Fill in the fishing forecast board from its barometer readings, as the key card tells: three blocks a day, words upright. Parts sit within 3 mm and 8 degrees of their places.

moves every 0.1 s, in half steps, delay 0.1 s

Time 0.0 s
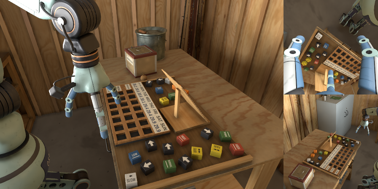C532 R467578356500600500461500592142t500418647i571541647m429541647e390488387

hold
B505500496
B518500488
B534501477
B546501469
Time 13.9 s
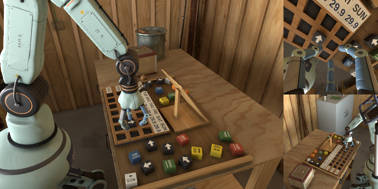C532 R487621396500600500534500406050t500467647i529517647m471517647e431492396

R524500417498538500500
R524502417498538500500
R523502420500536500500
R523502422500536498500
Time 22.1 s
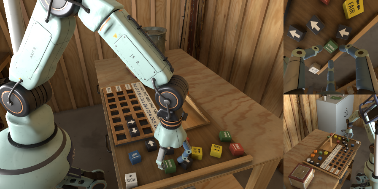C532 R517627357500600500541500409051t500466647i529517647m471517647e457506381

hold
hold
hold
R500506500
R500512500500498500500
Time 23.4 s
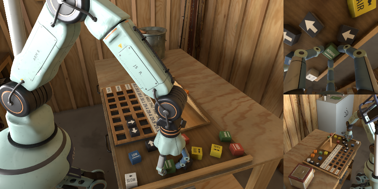C532 R517634357500600500542500409042t500471647i526515647m474514647e460509380

Rt500501500i499500500m501500500
Rt500504498i495497498m505497498
R500498500
R500482500t500506498i493496498m507496498
R499460502
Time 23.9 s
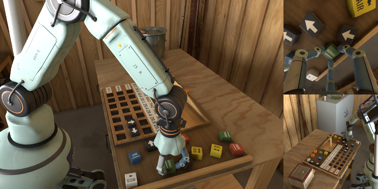C532 R517634357500600500542500409039t500473646i524514647m476514647e460509380

R489436515500498500500t500504499i494497498m505497498
R477426533
R466446546500498500500m505497498
R461474551500496502500
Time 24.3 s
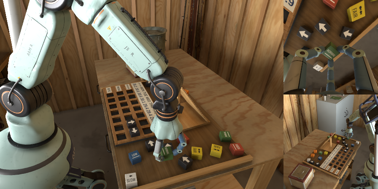C532 R514620362501600500543500410039t500473647i524514647m475514647e452503384

R467492550500496502500
R471498547
R466500562500498500500
R462500584500494500500
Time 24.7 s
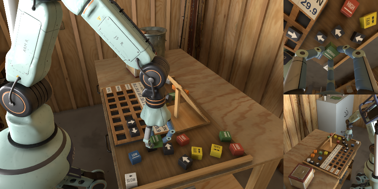C532 R506618373500600500545500411039t500473647i524514647m475514647e445498389

R465500598500494502500
R471500604500494502500
R477502605502494501500
R481504602502496500500m506497498
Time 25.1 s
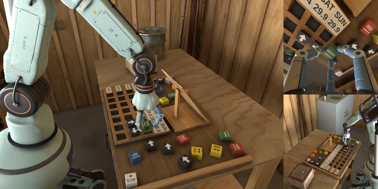C532 R500619391500600499548499412039t500473647i524514647m475514647e438495395

R484510584502496500500t500505499i494497498
R491514562
R496518540t500504499
R498522523
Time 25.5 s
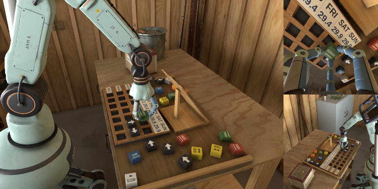C532 R497621411500600499551499414039t500473647i524514647m475514647e438495399

R499520511
R499514502
R500508498
hold
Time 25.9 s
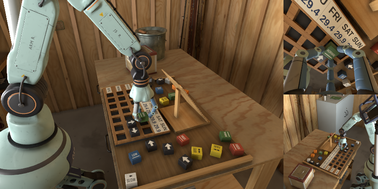C532 R496625413500600500551500414039t500473647i524514647m475514647e440496401

hold
R500500500
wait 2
R500506502
R500510502
R500514502
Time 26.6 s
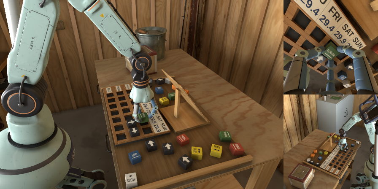C532 R496626413500600500551500414039t500473647i524514647m475514647e441497401

R500516502
R500516500
R500516500
R500514500
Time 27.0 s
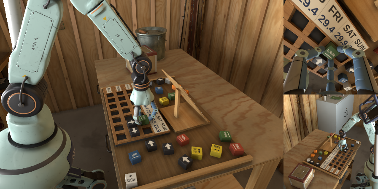C532 R496629413500600500551500414039t500473647i524514647m475514647e444498402

R500512500t500503499i496498499m504498499
Rt500501500i499499500m501499500
R500504500t500499500i501501500m499501500
Rt500497500i503502500m497502500
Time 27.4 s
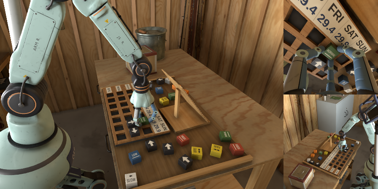C532 R496631413500600500551500414040t500473647i524514647m475514647e445499402

Rt500495500i504502500m496502500
hold
Rm499500500
R500496500
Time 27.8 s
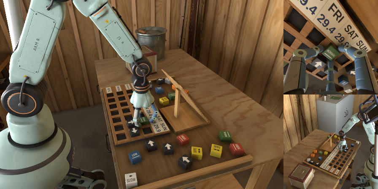C532 R496631413500600500551500414048t500468647i528516647m471516647e445499402

R500482500t500500499i500500499
R500466494
R505458470500504500500
R508456444500512500500t500498500i501501500m499501500
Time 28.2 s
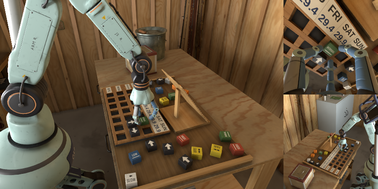C532 R497628413500600500551500414048t500468647i528516647m472516647e443497401

R513470422500520502500
R518488407499526502500
R524498401498530500500
R530500406498530500500
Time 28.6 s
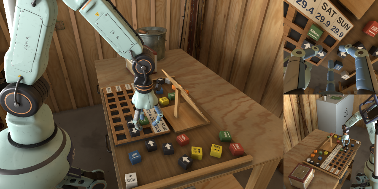C532 R499621397500600500538501408051t500466646i529517647m471517647e440495396

R542500413498530500500
R556500422498530499500
R571502432500530498500
R580502442500530500500
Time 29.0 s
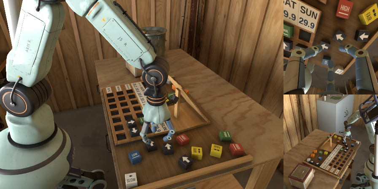C532 R510621376500600500513500401051t500466647i529517647m471517647e446499390

R581504453498528500500
R575506460498524499500
R560512470500516498500
R544516477500510498500
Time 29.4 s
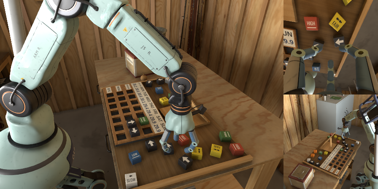C532 R527622366499600500494500400051t500466647i529517647m471517647e458507385

R527520485
R515522492
R506516499
R502506500
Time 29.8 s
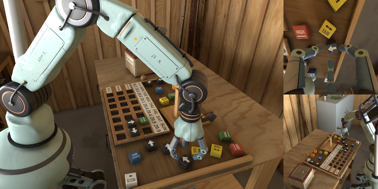C532 R532626363500600500491500400051t500466647i529517647m471517647e464512382

hold
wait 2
R500506502500502500500
R500512502500504500500
R500520500500504500500
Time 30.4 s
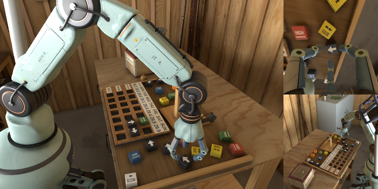C532 R532627363500600500490500400051t500466647i529517647m471517647e465513382

R500524500
R500524500
R500522500t500505500i496497500m505497500
R500516500
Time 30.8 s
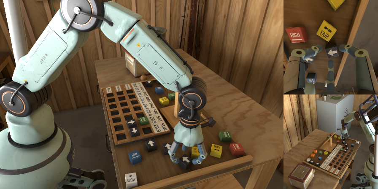C532 R532631363500600500489500401051t500466647i529517647m471517647e467515382

R500508500t500505500i496497500m505497500
Rt500505500i496498500m505497500
Rt500505500i496498500m505497500
Rt500502499i497499499m504498498
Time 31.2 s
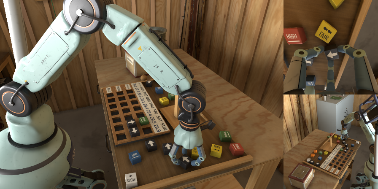C532 R532634363500600500489500401041t500472647i525514647m475514647e468516382

Rt500503498i495497498m506497497
R500498500
R500482500
R496460501
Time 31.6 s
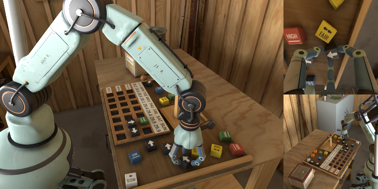C532 R532634363500600500489500401039t500472646i525514647m476514647e468516382

R483438506500492500500
R466428513500480500500
R445446520500458500500
R432472526500436500500
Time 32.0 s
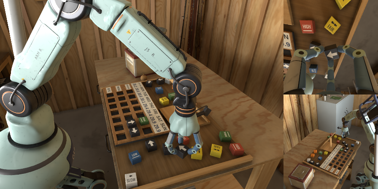C532 R529622365500600500496500400039t500472646i525514647m477514646e460509384

R430490526500426502500
R428496527500424502500
R431500528500424502500
R431500530500424500500
